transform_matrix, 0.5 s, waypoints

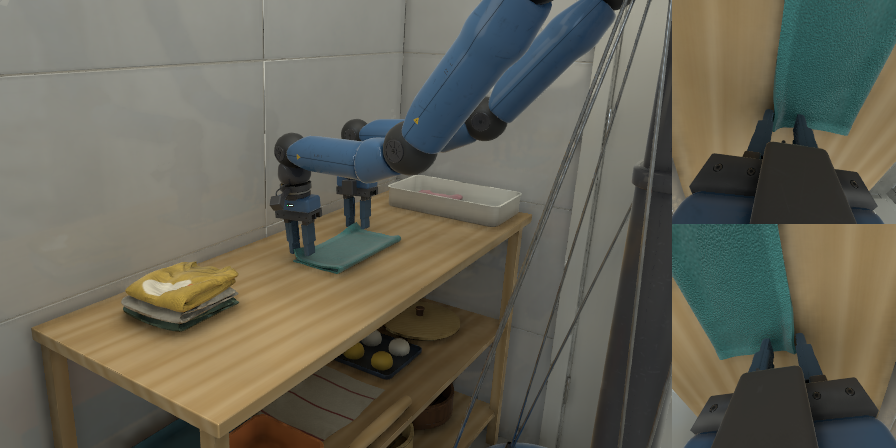R 588 -110 32, -9 5 -99, 100 1 -9, 34. L 579 126 33, -9 -6 -99, -100 -2 9, 31. Base. Camera -256 1173 526, 55 -78 -31, -81 -58 2
right matrix: -0.006 0.996 -0.089 0.588 0.999 0.011 0.048 -0.110 0.049 -0.088 -0.995 0.032; gripper: 0.034
left matrix: 0.024 -0.996 -0.086 0.579 -0.998 -0.019 -0.056 0.126 0.054 0.087 -0.995 0.033; gripper: 0.031
base: 0.000 0.000 0.000

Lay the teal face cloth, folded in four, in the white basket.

right matrix: -0.007 0.998 -0.064 0.588 0.998 0.011 0.055 -0.110 0.056 -0.063 -0.996 0.044; gripper: 0.046
left matrix: 0.014 -0.998 -0.063 0.579 -0.998 -0.010 -0.055 0.126 0.054 0.063 -0.997 0.047; gripper: 0.046
